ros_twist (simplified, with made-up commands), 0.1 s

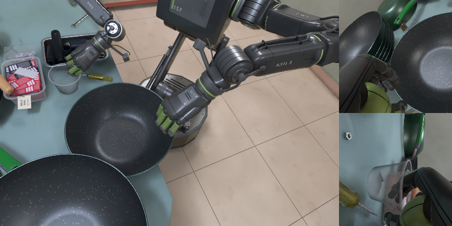R 449 -286 62, 23 -69 -69, 96 26 6, 23, tips 15 28 125, 24 66 125, 6 66 125, -10 40 66, -21 39 60. L 534 169 232, 0 -1 -100, -82 57 0, 26, tips 15 -26 124, 21 -67 125, 4 -67 125, -12 -68 121, -28 -70 109. Camera 849 244 750, -53 -15 -83, -48 86 16

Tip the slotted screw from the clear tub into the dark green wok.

right_twist: {linear: {x: 0.000, y: 0.000, z: 0.000}, angular: {x: 0.00, y: 0.00, z: 0.00}}
right_gripper: {position: 0.024}
right_thumb: {thumb_x: 0.000, thumb_y: 0.000, thumb_z: 0.000}
right_index: {index_x: 0.000, index_y: 0.000, index_z: 0.000}
right_middle: {middle_x: 0.000, middle_y: 0.000, middle_z: 0.000}
right_ring: {ring_x: 0.000, ring_y: 0.000, ring_z: 0.000}
right_little: {little_x: 0.000, little_y: 0.000, little_z: 0.000}
left_twist: {linear: {x: 0.000, y: 0.000, z: 0.000}, angular: {x: 0.00, y: 0.00, z: 0.00}}
left_gripper: {position: 0.026}
left_thumb: {thumb_x: 0.000, thumb_y: 0.000, thumb_z: 0.000}
left_index: {index_x: 0.000, index_y: 0.000, index_z: 0.000}
left_middle: {middle_x: 0.000, middle_y: 0.000, middle_z: 0.000}
left_ring: {ring_x: 0.000, ring_y: 0.000, ring_z: 0.000}
left_little: {little_x: 0.000, little_y: 0.000, little_z: 0.000}
